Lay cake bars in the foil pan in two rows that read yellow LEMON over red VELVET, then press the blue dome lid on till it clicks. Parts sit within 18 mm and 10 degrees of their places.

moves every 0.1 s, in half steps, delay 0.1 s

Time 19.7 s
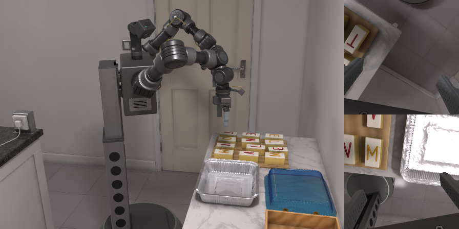C521 R553671670500600500513500401110e498585644 L559669789500600500487500599110e509572827

hold
R500496500 L500496500
R500486500e500486500 L500486500e500486500
R500472500e500472500 L499472501e500472500
R499460501e500460500 L499460501e500460500
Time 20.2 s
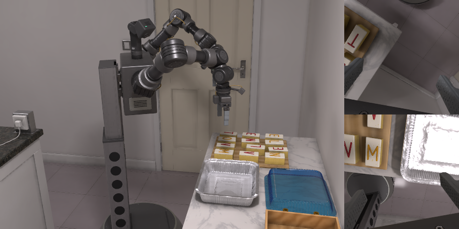C521 R553669670500600500513500401110e498584644 L559667789500600500487500599110e509571827

R499450501e499456501 L499452501e497456500
R499446501e497452503 L500446500e496454501
R500452500e499456501 L500452500e497456500
R500458500e500458500 L500458500e500458500
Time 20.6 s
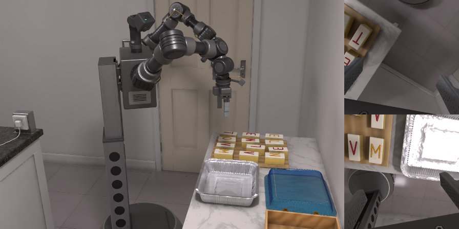C521 R553659670500600500513500401110e498575645 L559657789500600500487500599110e509562828

R500460500e500458500 L500460500e500458500
R500458500e500458500 L500460500e500458500
R499458501e500458500 L499458501e500458500
R499458501e500458500 L499458501e500458500
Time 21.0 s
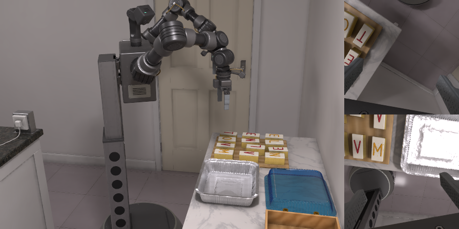C521 R553650670500600500513500401110e498566645 L559648789500600500487500599110e508553827

R499460501e500460500 L499460501e501460501
R500462500e501460499 L500462500e503460500
R500460500e501458499 L500458500e501458499
R500458500e500456500 L500458500e500456500
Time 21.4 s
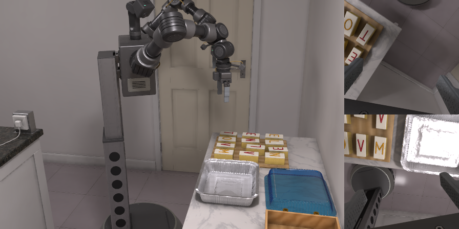C521 R553642670500600500513500401110e498557645 L559639789500600500487500599110e509544828

R500458500e500458500 L500460500e500458500
R499466501e503464497 L499468501e504462499
R499480501e503476497 L499480501e506474500
hold
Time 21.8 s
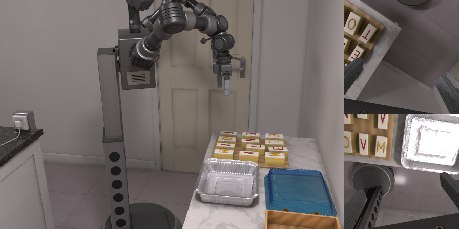C521 R552634670500600500513500401110e498548645 L559632789500600500487500599110e509535827

hold
hold
hold
hold
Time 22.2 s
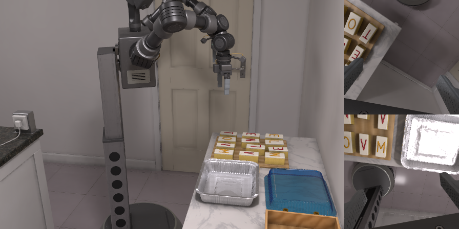C521 R553634670500600500513500401110e498547644 L559632789500600500487500599110e509534828

B500500499
B500500495
B500500488
B500500481
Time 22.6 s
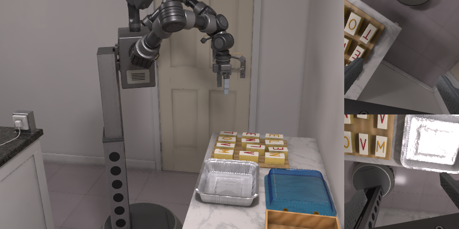C521 R552633669500600500513500401110e498547644 L559632788500600500488500599110e510534827

B500500474
R497500497 L499498496 B500500468
R497498497 B500500461
B500500454
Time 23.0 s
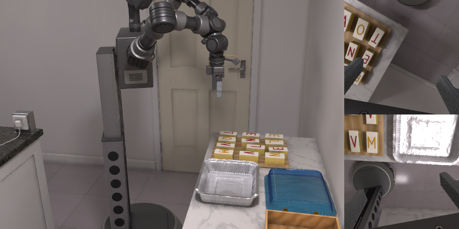C521 R543634660500600500504500400110e488547640 L560631777500600500496500600110e513534822

R499500499 B500500449
B500500444
L499500499 B500500439
R497498500 B500500433
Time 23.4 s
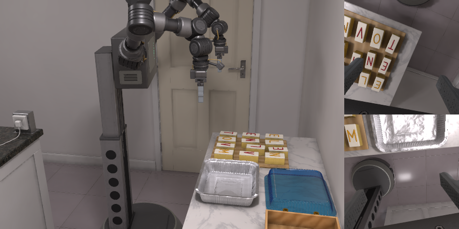C521 R523634644500600500489500401110e467547633 L559631758500600500511500599110e519534809

B500500429
B500500427
B500500423
L499498501 B500500418
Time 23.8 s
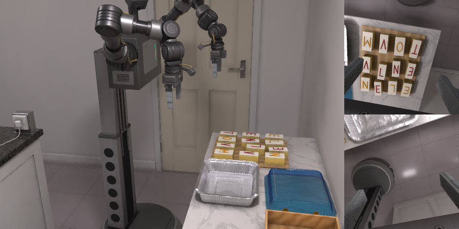C521 R493634628500600500468500405110e437547630 L552632731500600500532500595110e524534791

B500500417
R497500500 B500500416
B500500415
B500500414
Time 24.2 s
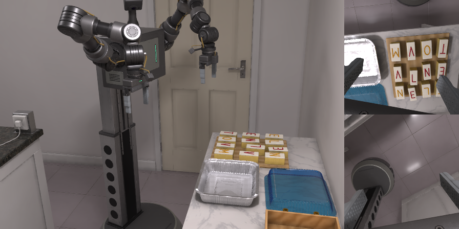C521 R455634618500600500445500416110e401547634 L537631704500600500555500584110e525534769

B500500413
B500500413
B500500415
B500500417
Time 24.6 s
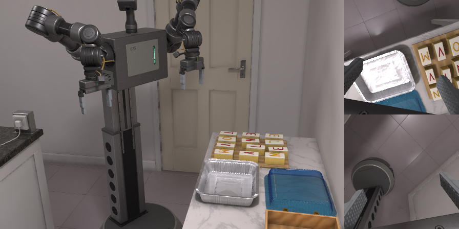C521 R414634618500600500426500433110e366547647 L516631680500600500574500567110e521534746

B500500419
B500500424
B500500426
B500500429
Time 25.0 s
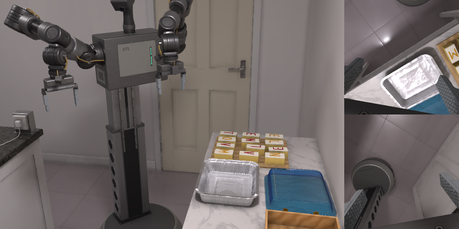C521 R378634627500600500412500452110e338547667 L491631664500600500588500548110e511534726

R501498501 B500500435
B500500440
R503498500 B500500444
B500500449
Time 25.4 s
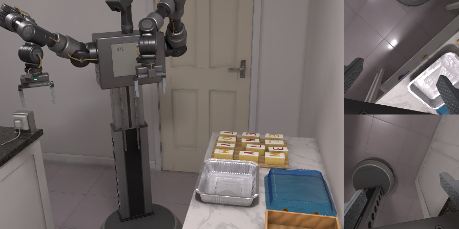C521 R350634641500600500405500470110e318547688 L469631655500600500595500530110e500534712

L503500500 B500500456
R503500500 L503500500 B500500463
B500500469
B500500475
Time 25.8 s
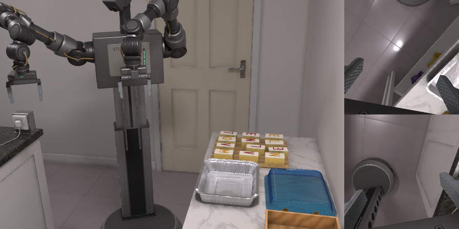C521 R334634653500600500402500482110e307547705 L453631652500600500598500518110e491534704

B500500482
R504498499 L504500502 B500500489
hold
B505500500
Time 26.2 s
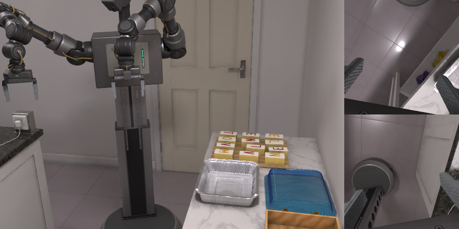C521 R329633658500600500401500487110e304547712 L448631651500600500599500513110e487534701

B513500501
B522500501
L502504490 B531500500
B539500500
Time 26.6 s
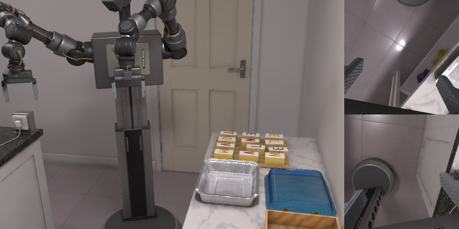C521 R330633652500600500401500487110e304547707 L449631646500600499599500513110e488534696

B547500500
B553500501
B559500501
B563500500
